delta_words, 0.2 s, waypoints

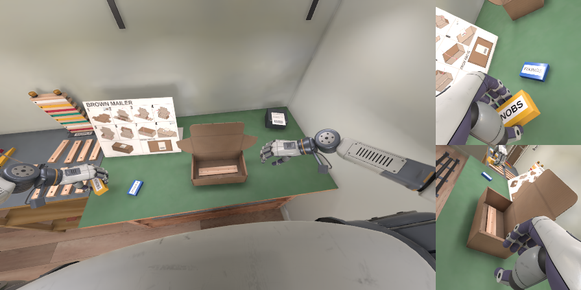R 224 558 310, -25 97 4, -95 -26 18, 35, tips 15 22 125, 21 72 125, 4 72 125, -13 72 122, -27 74 109. L -521 618 231, 0 100 0, -78 0 -62, 37, tips 16 -18 124, 21 -70 125, 4 -69 125, -13 -69 122, -27 -67 110. Base. Head -9 54. Camera 704, 0 81 58, 100 0 0

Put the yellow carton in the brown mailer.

R right 0t500499500i500500500m500500500r500500500l500500500 L right 45 up 19 away 9 ccw 8 close 15t499492499i500504499m500503499r500501500l500501500 B500500500 E500500
